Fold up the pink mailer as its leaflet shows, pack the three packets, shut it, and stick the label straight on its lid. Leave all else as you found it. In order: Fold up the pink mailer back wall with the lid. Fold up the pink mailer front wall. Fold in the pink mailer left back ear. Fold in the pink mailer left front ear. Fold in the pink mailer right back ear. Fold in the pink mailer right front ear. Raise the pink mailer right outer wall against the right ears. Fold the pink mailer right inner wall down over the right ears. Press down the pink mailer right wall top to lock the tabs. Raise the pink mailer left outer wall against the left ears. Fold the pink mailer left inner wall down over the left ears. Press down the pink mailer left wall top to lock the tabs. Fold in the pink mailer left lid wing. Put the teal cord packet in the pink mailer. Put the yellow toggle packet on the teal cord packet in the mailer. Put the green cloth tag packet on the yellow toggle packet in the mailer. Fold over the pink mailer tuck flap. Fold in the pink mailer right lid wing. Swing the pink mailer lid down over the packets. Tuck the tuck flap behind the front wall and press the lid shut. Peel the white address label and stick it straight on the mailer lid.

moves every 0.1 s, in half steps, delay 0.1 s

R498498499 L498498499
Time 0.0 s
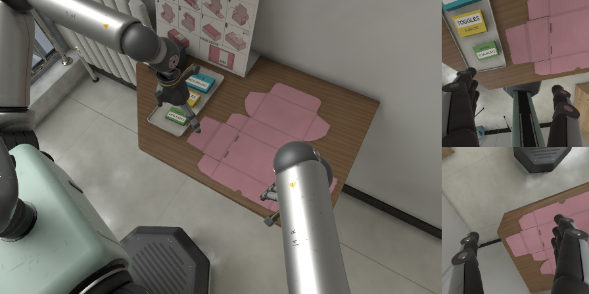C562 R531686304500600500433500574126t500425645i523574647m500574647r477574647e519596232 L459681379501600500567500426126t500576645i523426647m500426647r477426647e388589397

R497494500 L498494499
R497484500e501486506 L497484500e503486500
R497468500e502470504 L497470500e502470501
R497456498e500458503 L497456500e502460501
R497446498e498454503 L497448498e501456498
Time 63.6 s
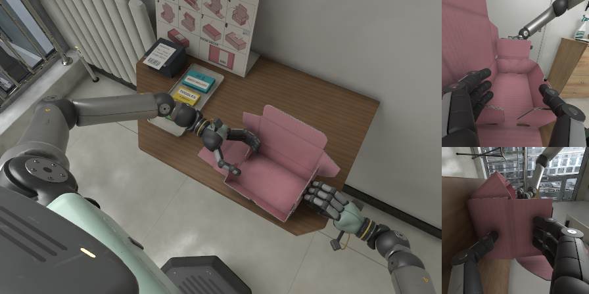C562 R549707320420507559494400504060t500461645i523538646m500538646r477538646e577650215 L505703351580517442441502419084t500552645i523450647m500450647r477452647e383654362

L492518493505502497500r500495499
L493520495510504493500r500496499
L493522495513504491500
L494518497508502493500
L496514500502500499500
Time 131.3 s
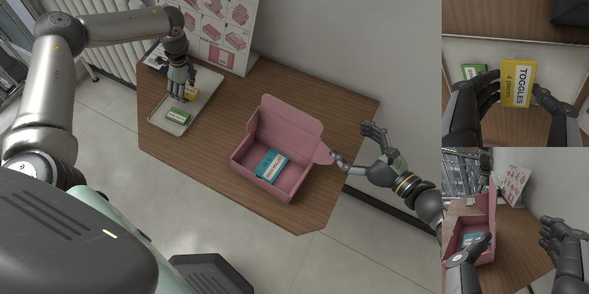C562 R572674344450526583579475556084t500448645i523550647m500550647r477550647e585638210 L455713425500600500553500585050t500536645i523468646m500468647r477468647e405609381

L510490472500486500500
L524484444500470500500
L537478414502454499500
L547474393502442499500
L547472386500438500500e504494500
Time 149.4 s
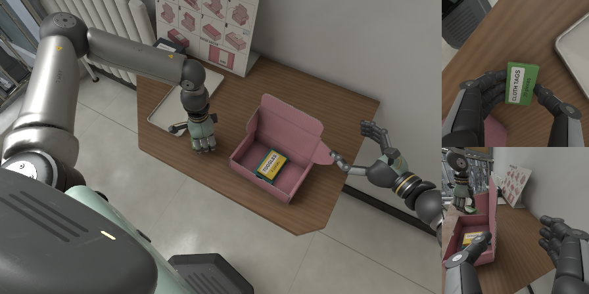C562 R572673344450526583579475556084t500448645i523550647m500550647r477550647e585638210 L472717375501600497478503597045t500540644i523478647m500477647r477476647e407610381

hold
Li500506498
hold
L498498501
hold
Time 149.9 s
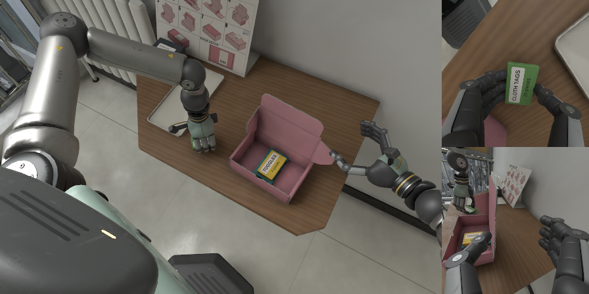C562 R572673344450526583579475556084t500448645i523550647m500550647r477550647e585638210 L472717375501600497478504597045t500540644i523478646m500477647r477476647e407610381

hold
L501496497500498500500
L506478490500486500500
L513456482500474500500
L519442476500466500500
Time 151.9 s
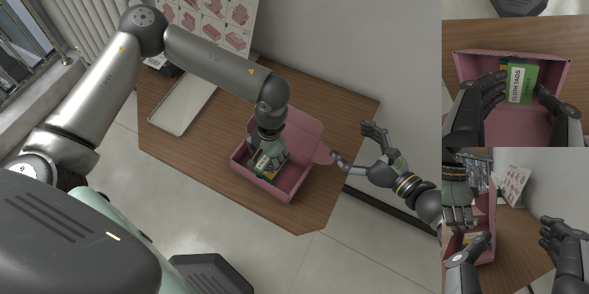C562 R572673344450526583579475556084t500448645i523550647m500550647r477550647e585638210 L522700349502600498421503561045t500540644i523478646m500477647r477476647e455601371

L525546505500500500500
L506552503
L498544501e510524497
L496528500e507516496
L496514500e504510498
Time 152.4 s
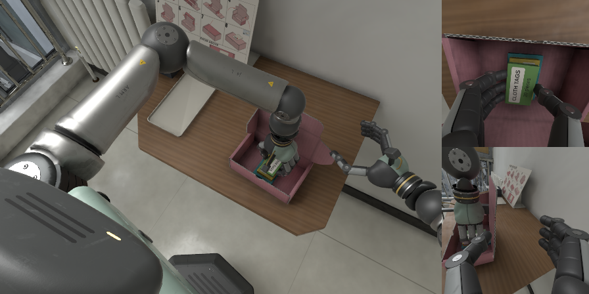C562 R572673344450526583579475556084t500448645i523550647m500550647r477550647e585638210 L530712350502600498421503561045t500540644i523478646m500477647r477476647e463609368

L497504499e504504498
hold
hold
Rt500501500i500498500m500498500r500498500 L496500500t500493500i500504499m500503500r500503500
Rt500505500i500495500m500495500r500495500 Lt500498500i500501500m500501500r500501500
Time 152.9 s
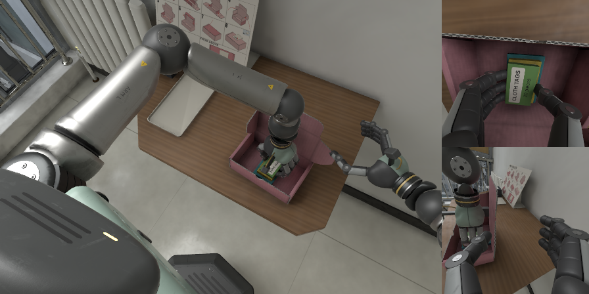C562 R572673344450526583579475556084t500448645i523550647m500550647r477550647e585638210 L530713350502600498421503561045t500540644i523478646m500477647r477476647e463609368

Rt500508500i500492500m500491500r500491500 L497498499t500501500i500499500m500499500r500499500
Rt500511500i500490500m500489500r500489500 L496498500502500499500
Rt500509500i500489500m500488500r500489500 L494498501509500491500t500501500i500499500m500499500r500499500
Rt500507500i500488500m500488500r500488500 L491498505516500482500t500501500i500499500m500499500r500499500
Rt500506500i500488500m500488500r500488500 L491498505521500480500t500503500i500497500m500497500r500497500
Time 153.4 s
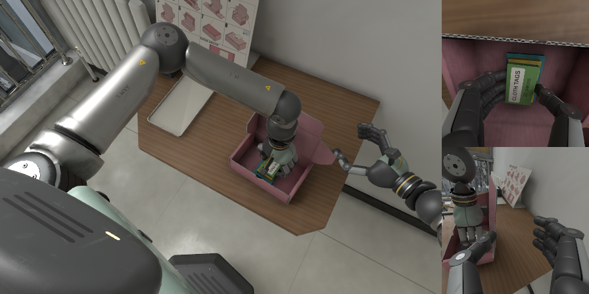C562 R572674344450526583579475556061t500458645i523538647m500537647r477537647e585638210 L529713350507600503421504561049t500542644i523476646m500476647r477475647e462609368

Rt500508500i500488500m500488500r500488500 L491500505521502480500t500507500i500491500m500492500r500491500
Rt500510500i500495500m500495500r500495500 L492500502523502479500t500509500i500485500m500485500r500485500
Rt500512500i500495500m500495500r500495500 L490500503521500480500t500511500i500481500m500481499r500482499
Rt500503500 L492502502519500481500t500511500i500482500m500482499r500484499
Rt500513496i500490498m500491498r500491498 L493502504517500482500t500512501i500484500m500485500r500486500e497504504
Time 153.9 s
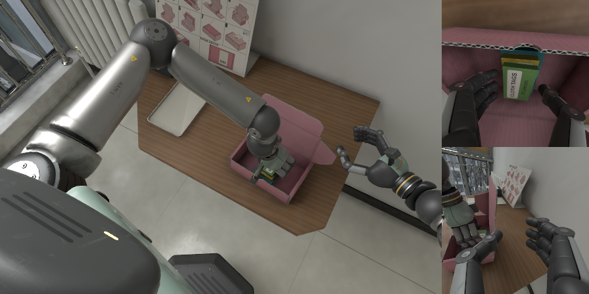C562 R572673344450526583579475556037t500470645i523526647m500525647r477525647e585638210 L528714352527593523422507563079t500553645i523457647m500457647r477457646e456609372

Rt500502500i500498500m500498500r500498500 L495506503512500489500t500513500i500487500m500487500r500487500
Rt500502500 L497508504506502494500t500512500i500488500m500488500r500488500
Rt500510498i500496499m500496499r500496499 L499508503t500511500i500488500m500488500r500488500
Rt500500501i500501500m500501500r500502500 L498508501500500500500t500509501i500489500m500489500r500489500
Rt500500501 L498508501
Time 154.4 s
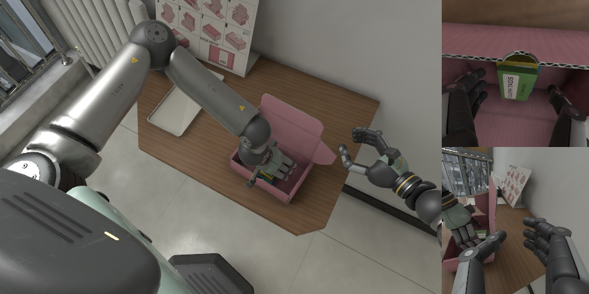C562 R572673344450526583579475556025t500478644i523521646m500520646r477520646e585638210 L528715353532590529423507563112t500569645i523439647m500439647r477440647e456610372

Rm500503501 L498510501t500504500
L498510501t500501500
L498510501t500499499
L498510501t500498500
L499510498t500497500
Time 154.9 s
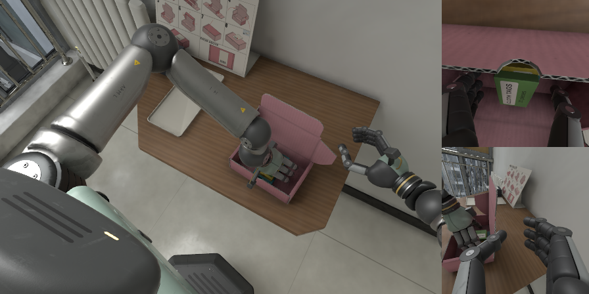C562 R572673344450526583579475556029t500476645i523523646m500522647r477523646e585638210 L528719353532590529423507563120t500572645i523434647m500434647r477434647e456613372

L499510498t500497500
L497510499
hold
L497508499t500497501i500501500m500501500r500501500
L497508499t500491502i500504501m500504501r500504501
Lt500486503i500507501m500507501r500506501
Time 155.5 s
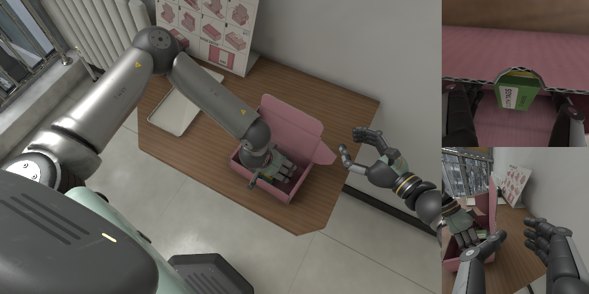C562 R572673344450526583579475556029t500476645i523523646m500522647r477523646e585638210 L528720353532590529423507563118t500571645i523434647m500434647r477435647e456614372

Lm500505501
Lt500489502i500506501m500502500r500502500
Lt500492501i500504501m500499500r500499500
R496498502 Lt500494501m500497500r500497500
Lt500496500i500503501
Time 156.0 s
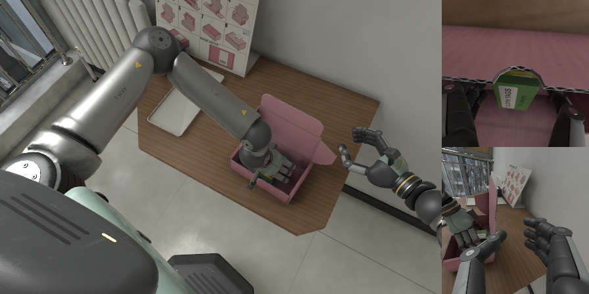C562 R572673344450526583579475556029t500476645i523523646m500522647r477523646e585638210 L528720354532590529423507563110t500567645i523434646m500439648r477438648e457614372

Lt500497500i500502501m500497499r500497499
Lt500498500
Li500501501
R483498502 Lt500499501m500499500r500499500
R459498508 L497510499m500499500r500499500
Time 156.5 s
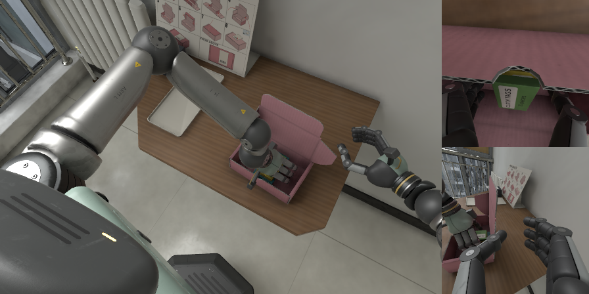C562 R571673344450526583579475556029t500476645i523523646m500522647r477523646e585638210 L528720354532590529423507563114t500567644i523434646m500436647r477436647e456614372

R440498519 L497512499
R432498530
R433498536502500499500
R440500540503500496500
R455500534509496484500e497502533
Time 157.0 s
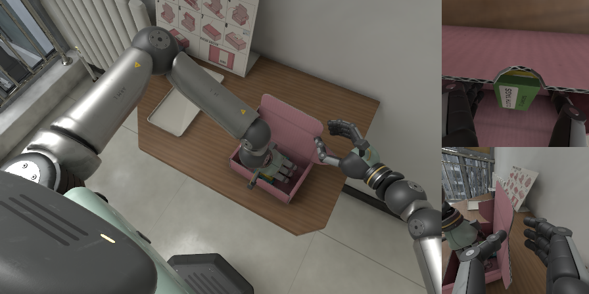C562 R556673351450526583579474556029t500476645i523523646m500522647r477523646e584642214 L528720353532590529423507563115t500568645i523435647m500435647r477435647e456614372

R477498521521490464500
R494496510530484450500 Lt500499500
R496498505531484447500
R495498503531484447500
R491496500532484446500
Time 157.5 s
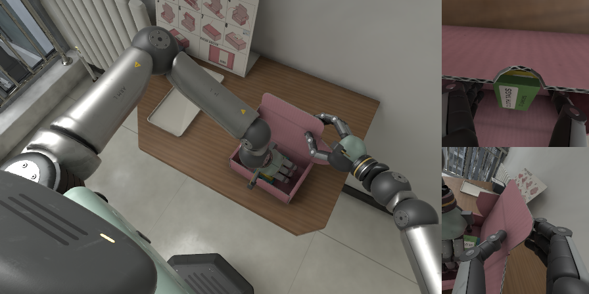C562 R551673355451526583555436553029t500476645i523523646m500522647r477523646e584640219 L528720353532590529423507563115t500568644i523434647m500435647r477435647e456614372

R489494497532484446500e506482503
R486496496532484446500e506480503 Lm500499500
R487498498532482446500
R486500496532482446500t500501499i500496499
R486504496534484445500i500495499
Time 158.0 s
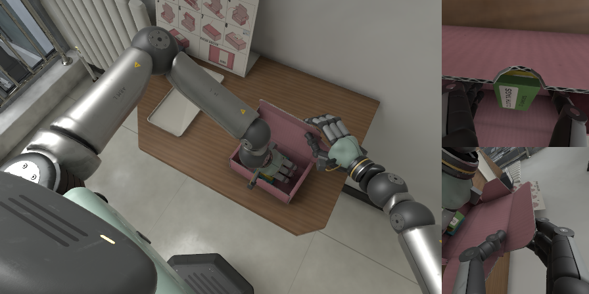C562 R548672354450526583503405531031t500474645i523527647m500522647r477523646e585635219 L528720353532590529423507563116t500568644i523435647m500434647r477435647e456614372

R486506496533484443500t500502499i500494499
R488512495533484443500i500497500
R488520495533484443500t500504499i500497499m500498499r500499500
R488534495525488454500t500507498i500496499m500496499r500497499e500498509
R492546498513492475500t500507498i500494499m500495499r500496499
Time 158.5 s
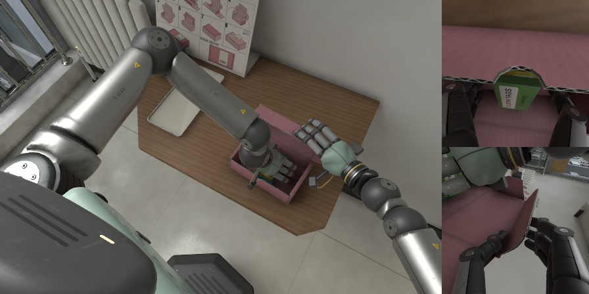C562 R545675352450525583457410502025t500479643i523527647m500522646r477523646e586634218 L528720353532590529423507563116t500568644i523435647m500434647r477435647e456614372

R496544500t500503499i500494499m500497499
R498526501501500497500t500494502i500495500m500504501r500502501
Ri500495500
Rm500503501
Rt500493502i500494499
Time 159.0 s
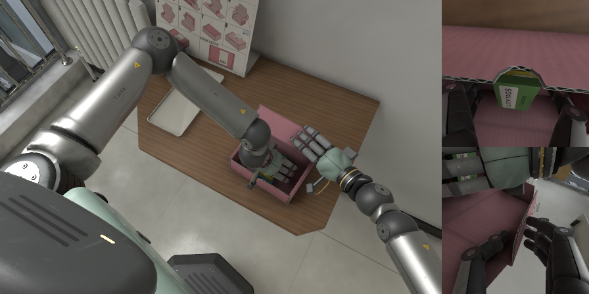C562 R545681352450525583451413496025t500480643i523526647m500523647r477522646e585636219 L528720353532590529423507563116t500568644i523435647m500434647r477435647e456614372

R498494501496502505500t500489502i500497499m500504500r500504500
R497470499489504513500t500484502i500501499m500507500r500507500
R499462498482508526500t500481501i500507500m500509500r500510500
R503472501474514541500t500480500i500512500m500511500r500511500
R516488482473514542500t500481499i500513500m500509500r500510500
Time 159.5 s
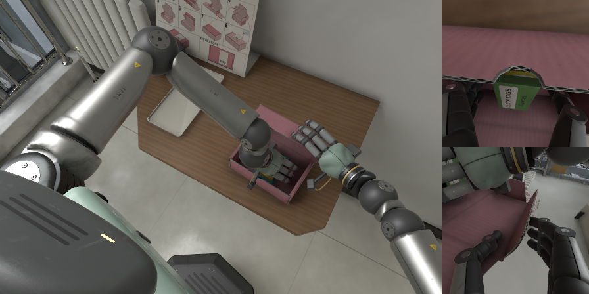C562 R545675351450526583468406511052t500462645i523531647m500532647r477532647e586634218 L528720353532590529423507563116t500568644i523434647m500434647r477435647e456614372

R536496449473508535500t500490499
R554504428474504528500t500502500i500503500e505476443
R563510427470502528500t500507500r500501500
R563516448463500532500t500507500
R559520479456500537500i500499500
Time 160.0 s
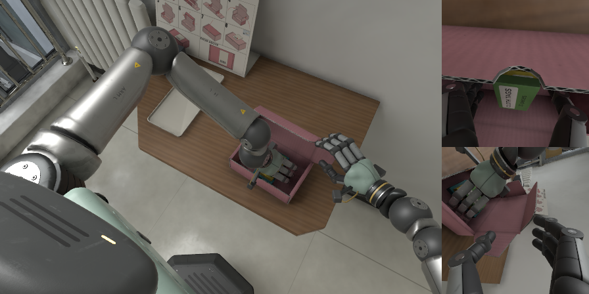C562 R559676336446533577498408539062t500458645i523539647m500538647r477538647e587630206 L528720353532590529423507563116t500568644i523434647m500434647r477435647e456614372

R555526500453500539500
R550528509451498540500
R547530515448500539500t500501500
R541532526447502536500
R533536532445502529500
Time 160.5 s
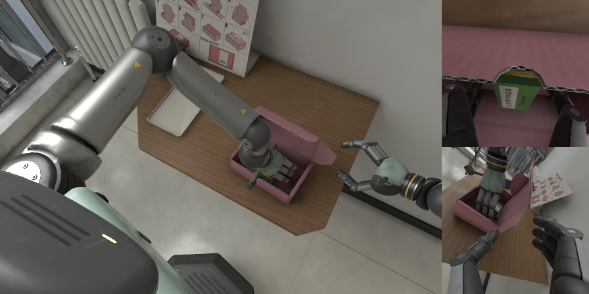C562 R572684337433542561526436572061t500460645i523539647m500538647r477538647e587628220 L528720353532590529423507563116t500568644i523434647m500434647r477435647e456614372

R526536540447502524500e462472652
R522530540452502521500e448480648
R514522534465502515500e446498618
R506518524473502510500e449514587
R504514520477502508500e446526577
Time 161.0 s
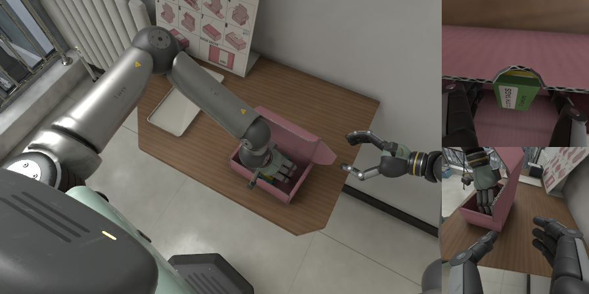C562 R578692346424549543537479590060t500460645i523539647m500538647r477538647e575625259 L528720354532590529423507563116t500568644i523434647m500434647r477435647e456614372

R505516522478502510500e431554578
R487516523480502509500e434558563
R453516523479500507500e467522531
R437512514485504506500e506484499
R448506485493508504500e543464458
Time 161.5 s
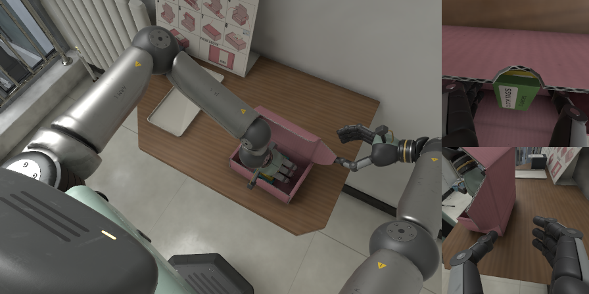C562 R571697352421550534539499592060t500460645i523539647m500538647r477538647e565630270 L528720354532590529423507563116t500568644i523434647m500434647r477435647e456614372

R457502462499512503500e569472417
R456500456500518500500e574500385
R446498468500524500500e560528376
R436496496500526500500e533544405
R434496517500524500500t500496501e512546441
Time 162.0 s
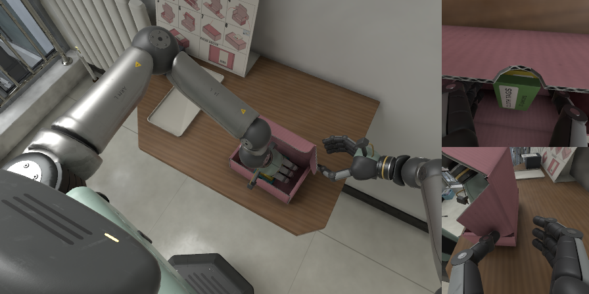C562 R558697346428550548556500583057t500463644i523539647m500538647r477538647e582632242 L528720353532590529423507563117t500568644i523435647m500434647r477435647e456614372

R457498517t500495501
R481500508500504500500
hold
hold
R490504535
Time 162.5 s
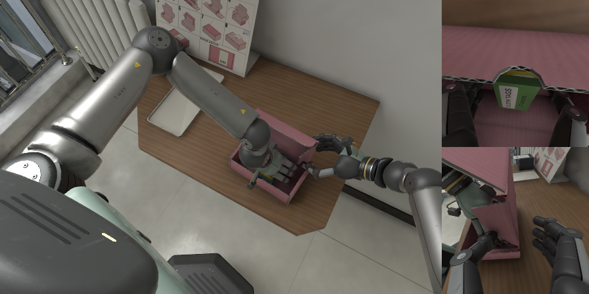C562 R553697348431550552560500580061t500459645i523539647m500538647r477538647e582635238 L528720353532590529423507563116t500568644i523434647m500434647r477435647e456614372

R483506566
R488504566
R499500544t500501500
R502498521t500502500
R503498510t500503500
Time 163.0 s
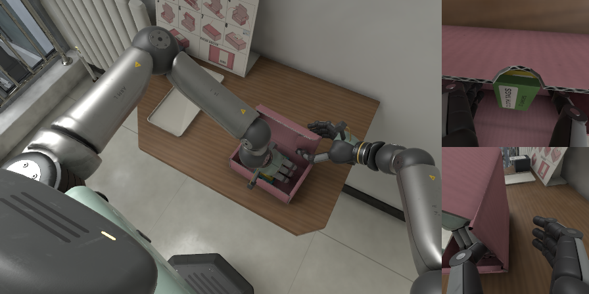C562 R552698360431550552560500580063t500457645i523539647m500538647r477538647e577635251 L528720354532590529423507563116t500568644i523434647m500434647r477435647e456614372

R504500507
R502500508t500504500
hold
R499498498t500505499
R494498476t500505499
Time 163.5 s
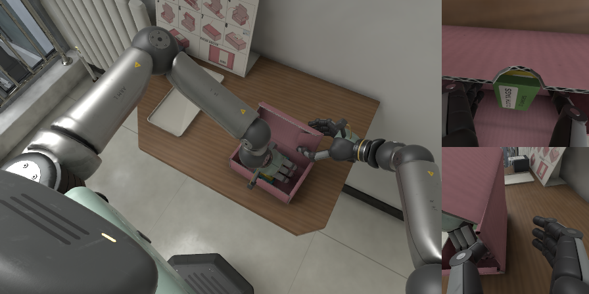C562 R553698361431550552560500580062t500458645i523539647m500538647r477538647e576634254 L528720354532590529423507563116t500568644i523434647m500434647r477435647e456614372

R492498452t500505499
R509496429500498500500t500504500
R531492422500494500500
R555492429500488500500t500501500
R568492445504482500500t500498500
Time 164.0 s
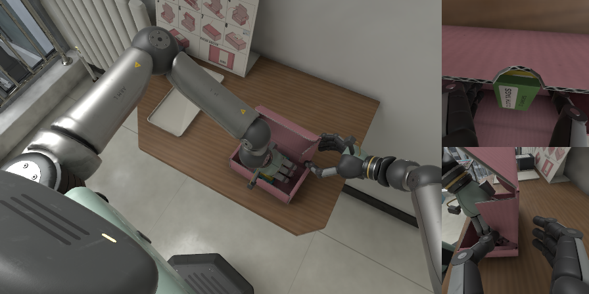C562 R556697346430550550558500582057t500463645i523539647m500538647r477538647e581635240 L528720353532590529423507563116t500568644i523434647m500434647r477435647e456614372

R559494475519476492500
R540498499536472483500
R522500515546470480500
R516504521548470479500
R512504523548470479500
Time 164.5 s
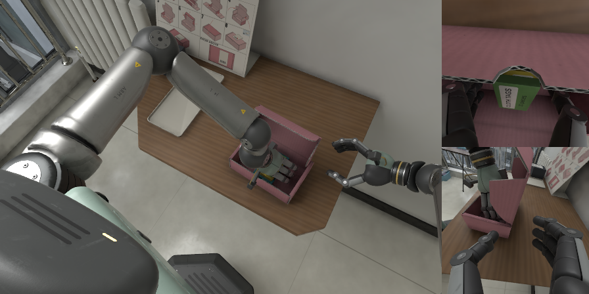C562 R569696343424546546535470589059t500461645i523539647m500538647r477538647e581628246 L528720353532590529423507563116t500568644i523434647m500434647r477435647e456614372

R512504523548472479500
R511504524548472479500
R510504522544474481500
R505502513528484489500
R499502503512494496500
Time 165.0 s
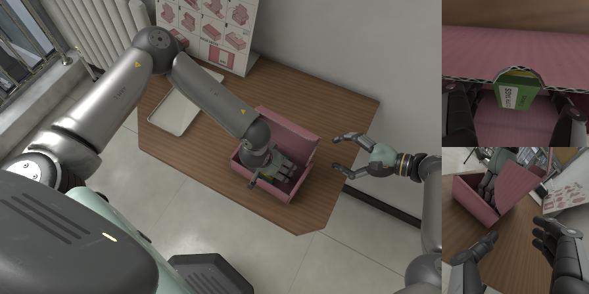C562 R572697349420541544505431573059t500461645i523539647m500538647r477538647e575631257 L528720354532590529423507563116t500568644i523434647m500434647r477435647e456614372

R499500498502500499500
hold
hold
hold
R487498505508494498500t500496500i500503500m500504500r500503500 L488490491t500490503i500507501m500507501r500507501
R476498511517488498500t500493500i500506500m500507500r500507500 L480464484t500476504i500514502m500514502r500514502e496476505
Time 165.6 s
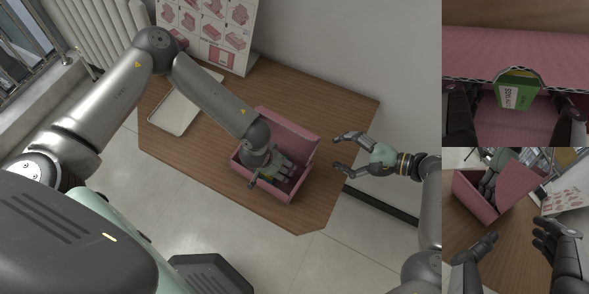C562 R573697349420540544503429571059t500461645i523539647m500538647r477538647e573632259 L528720353532590529423507563116t500568644i523434647m500434647r477435647e456613372

R466496514523482497500t500490500i500509500m500510500r500510500 L474432478t500463502i500521502m500521502r500520502e490452503
R460492515528478496500t500488500i500511500m500511500r500512500 L466412471501502497500t500464498i500519501m500519501r500519501e482442505
R458492516529478495500t500487500i500512500m500512500r500512500 L458414459501508488500t500514497i500494498m500494498r500494498
R457494517529478495500t500487500i500512500m500512500r500512500 L451424451498516479500t500522497i500491498m500490498r500491498
R454496520523484497500t500487500i500512500m500512500r500511500 L444444444495526466500t500520498i500494498m500493498r500494498
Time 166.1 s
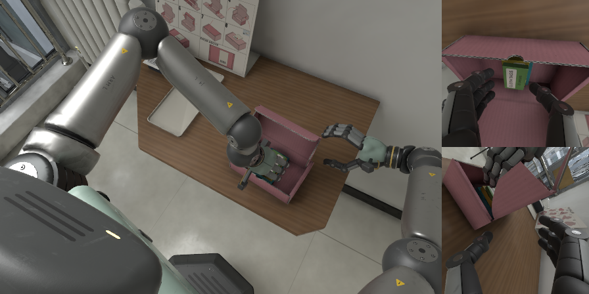C562 R564696354414533537489415551088t500447645i523552647m500553647r477553647e566637267 L519701345539588527426512567076t500543648i523450648m500450648r477450648e446601375

R452496524515490499500t500490500r500509500 L448464442495530457500t500503498i500504499m500504499r500504499
R458496518509494500500r500505500 L458480448494528460500t500494499i500509500m500509500r500509500
R470496512 L474490464497520470500t500490499i500511500m500511500r500511500e360570514
R488496502e496504502 L489496483499510485500t500489500i500512500m500511500r500511500e417540502
L499500494500504496500t500492500i500505500m500504500r500504500e470516500
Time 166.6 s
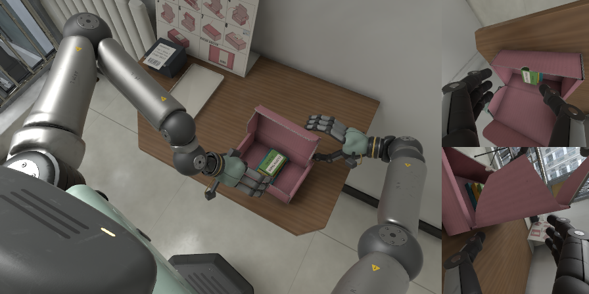C562 R555696359411531534485410541108t500436645i523562647m500562647r477563647e561639271 L510693333567573513449533579080t500551645i523454647m500453647r477454647e416612382

Lt500494500i500504500m500504500r500504500e494506501
Lt500501500m500501500r500502500
Lt500489499i500510499m500510499r500510499
Lt500500499i500501500m500501500r500501500
R494496497 L498502492498504496500t500497500m500501500r500499500
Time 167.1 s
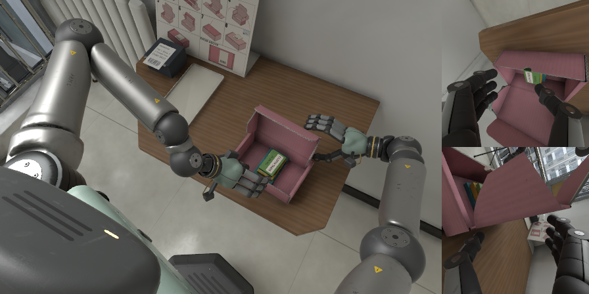C562 R555696359411531534485410541109t500435645i523562647m500562647r477563647e562639270 L510694333569572511451534580064t500543645i523462647m500461647r477462647e413614382

R485496501 L497506481497510486500i500497500r500497500
R478496505502500499500 L493508479497516477500
R473494508 L488508482499518473500
R474494507502498499500 L490510482498518471500
R476496506504498498500 L493510483498518471500
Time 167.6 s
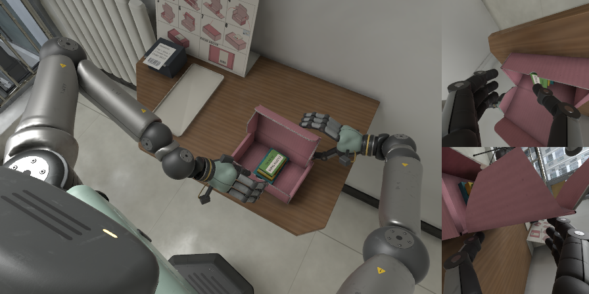C562 R551696361411531534485410541109t500435645i523562647m500562647r477563647e563638269 L508695329578562502464542584060t500540645i523462646m500462647r477462647e397626379

R477498508 L501526481497522465500
R478498510 L511544478497528456500
R481498508 L514552488498526462500
R491498500 L515546503499516478500e531532499
L513528507499506489500
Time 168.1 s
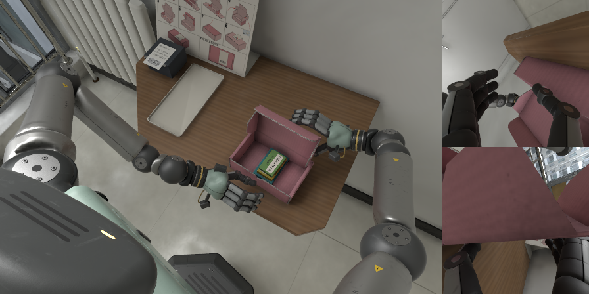C562 R545695365411531534483410539109t500435645i523562647m500562647r477563647e562637271 L510704325592535483497550587060t500540645i523462646m500462647r477462647e391639374

L507510501
hold
hold
hold
hold
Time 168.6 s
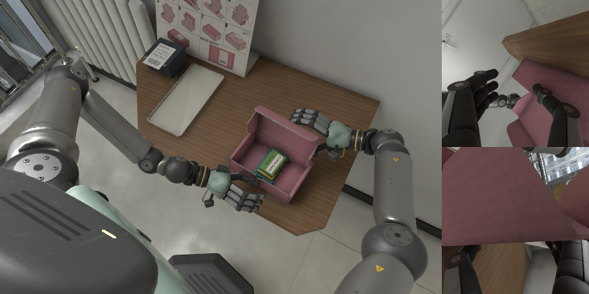C562 R545695364411531534483410539109t500435645i523562647m500562647r477563647e563637271 L511707326593530480502550586060t500540645i523462646m500462647r477462647e394641374

L501500497
R501498493
R500498491 L501500497
hold
hold
hold
